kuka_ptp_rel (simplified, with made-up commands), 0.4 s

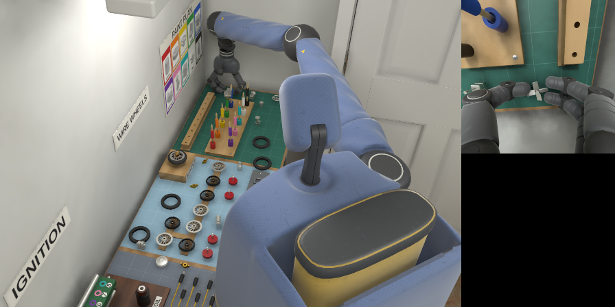R joints 102 16 -133 43 -70 36 79, 1050 -331 -1, 0 0 -100, 77 64 0, 24, tips 0 -25 159, 15 22 160, -15 22 160. Torso joints 559. Base. Camera -551 519 1249, 66 -36 -66, -47 -88 1

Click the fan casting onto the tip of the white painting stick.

GRIP(11.6)
SET_thumb({thumb_x 0.0, thumb_y 5.5, thumb_z 0.3})
SET_index({index_x 0.0, index_y -6.0, index_z 0.0})
SET_middle({middle_x 0.0, middle_y -5.9, middle_z 0.0})
